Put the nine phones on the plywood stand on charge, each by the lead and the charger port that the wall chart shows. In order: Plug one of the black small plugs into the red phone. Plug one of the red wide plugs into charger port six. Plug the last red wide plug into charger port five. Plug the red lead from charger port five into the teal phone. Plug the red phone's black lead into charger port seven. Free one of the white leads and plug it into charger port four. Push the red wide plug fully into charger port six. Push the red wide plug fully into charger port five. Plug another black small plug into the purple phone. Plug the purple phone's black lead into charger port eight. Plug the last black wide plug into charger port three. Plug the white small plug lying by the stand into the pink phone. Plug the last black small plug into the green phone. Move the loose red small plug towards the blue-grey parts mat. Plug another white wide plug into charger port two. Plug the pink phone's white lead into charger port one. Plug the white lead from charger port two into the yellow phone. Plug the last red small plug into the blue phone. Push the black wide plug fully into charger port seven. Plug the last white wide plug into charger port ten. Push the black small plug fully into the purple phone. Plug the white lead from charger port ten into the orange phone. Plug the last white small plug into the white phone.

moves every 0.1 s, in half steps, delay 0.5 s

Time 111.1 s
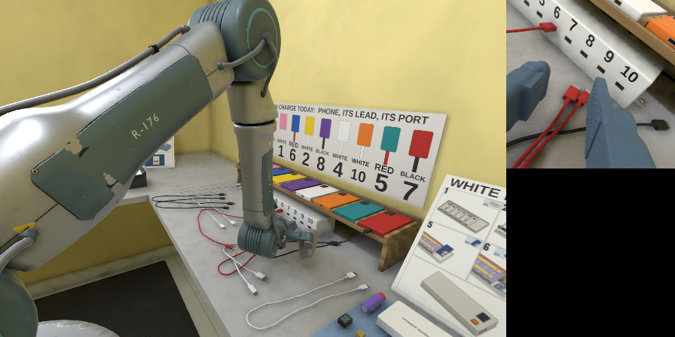C516 R528597423543534583590486459040e486483349

R495504512495532512500
R490504510487528511500
R486506507484528509500
R488508507486528507500
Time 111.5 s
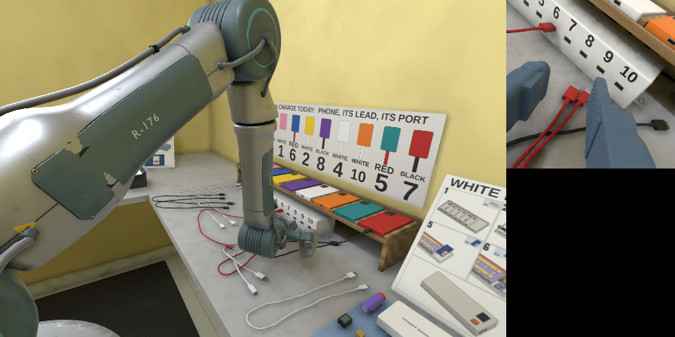C516 R528597422544534583590486458040e486483349

R492514506492518504500
R496522500
R500522496500502500500
R498516498
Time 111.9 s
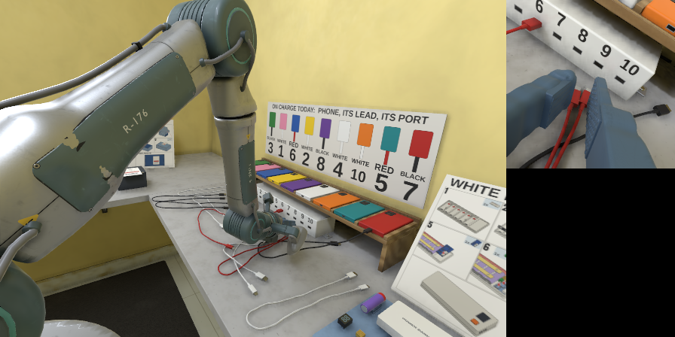C516 R528598425558542570580489441016e478481353

R494506500
R492500504
R488500509
R483500515
